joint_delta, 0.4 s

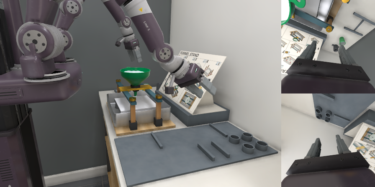R joints 8 13 58 78 -1 -19 -34, 594 -257 214, 76 -9 -65, -26 86 -43, 50. L joints 13 24 -5 123 1 19 1, 469 285 278, 31 7 -95, -26 97 -2, 74. Torso joints 795. Base. Camera 192 -804 406, 26 92 -30, 96 -27 -1

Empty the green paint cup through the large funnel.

R499502499498504501497500 L601495571566482152498500 B500500500
